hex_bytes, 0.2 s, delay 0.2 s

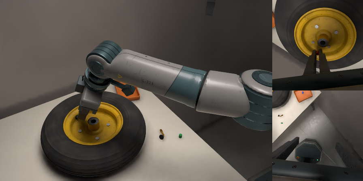R 250 323 838, 0 100 0, 30 0 95, 128. L -157 567 568, -35 91 23, -9 21 -97, 9. Camera 654, 1 64 77, 100 -1 0

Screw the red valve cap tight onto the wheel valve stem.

8008018008008008000007FF7FE8007EE80BD50F34
